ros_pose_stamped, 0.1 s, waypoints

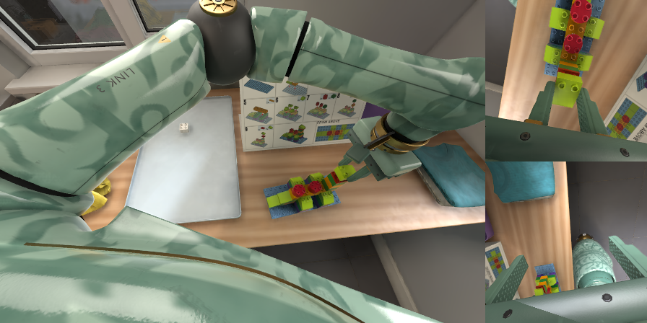R 417 -488 356, 0 0 -100, -85 -53 0, 110. L 415 -169 161, 0 0 -100, 86 51 0, 31. Base. Camera 175 20 508, 46 15 -87, 31 -95 0
right_pose: {position: {x: 0.4170, y: -0.4882, z: 0.3558}, orientation: {x: 0.876, y: -0.483, z: 0.001, w: 0.001}}
right_gripper: {position: 0.1100}
left_pose: {position: {x: 0.4146, y: -0.1686, z: 0.1610}, orientation: {x: -0.495, y: -0.869, z: -0.001, w: 0.001}}
left_gripper: {position: 0.0305}
base: {forward: 0.0000, left: 0.0000, turn_left: 0.000}

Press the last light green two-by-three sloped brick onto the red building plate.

right_pose: {position: {x: 0.4168, y: -0.4880, z: 0.3560}, orientation: {x: 0.876, y: -0.483, z: 0.001, w: 0.001}}
left_pose: {position: {x: 0.4144, y: -0.1679, z: 0.1576}, orientation: {x: -0.496, y: -0.869, z: -0.001, w: 0.000}}
left_gripper: {position: 0.0205}
base: {forward: 0.0002, left: 0.0005, turn_left: -0.001}
